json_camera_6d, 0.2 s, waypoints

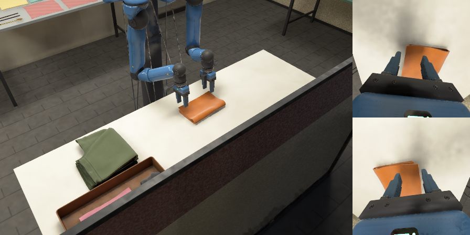R 38 -88 1796, 9 79 61, -62 -43 65, 54. L 202 -183 1894, 9 79 60, 63 42 -65, 54. Base. Camera 1246, 0 -72 -69
{"right": {"position": [0.038, -0.088, 1.796], "rotation": [-0.779, 0.438, -0.450, -0.621, -0.432, 0.655], "gripper": 0.054}, "left": {"position": [0.202, -0.183, 1.894], "rotation": [0.774, -0.436, 0.460, 0.627, 0.425, -0.653], "gripper": 0.054}, "base": [0.000, 0.000, 0.000]}

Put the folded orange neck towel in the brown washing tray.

{"right": {"position": [0.038, -0.090, 1.794], "rotation": [-0.779, 0.437, -0.450, -0.621, -0.432, 0.654], "gripper": 0.054}, "left": {"position": [0.202, -0.185, 1.892], "rotation": [0.774, -0.436, 0.460, 0.627, 0.426, -0.652], "gripper": 0.054}, "base": [0.000, 0.000, 0.000]}
